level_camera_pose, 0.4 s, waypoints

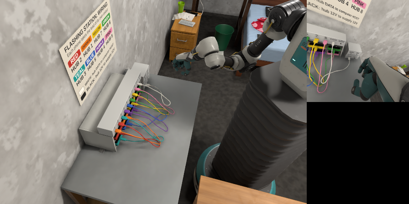R 134 770 851, -12 99 -12, -69 1 72, 11, tips 18 29 106, 18 65 108, 7 44 74, -10 40 66, -21 39 59. Base. Camera 1768, 0 76 65, 100 0 0
R533692463488599488431501572011t500500500i500500500m500500500r500500500l500500500 B500500500

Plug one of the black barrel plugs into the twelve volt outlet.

R534692463488599488431501572011i500501500 B465460500
